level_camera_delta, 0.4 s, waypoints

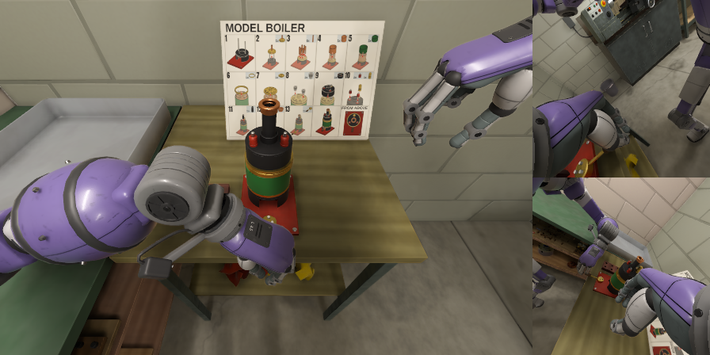R 231 178 235, 0 100 0, -97 0 26, 31, tips 15 24 125, 24 70 126, 6 70 125, -10 40 66. L 1 382 126, 0 100 1, -98 0 17, 1, tips 15 -37 125, 24 -53 126, 6 -54 125, -10 -41 66. Base. Head 0 48. Camera 411, 0 74 67, 100 0 0

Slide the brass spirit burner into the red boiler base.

R500500500500500500501t500500500i500500500m500500501r500500500 L500500509500500500499t500490498i499506498m500506499r500500499
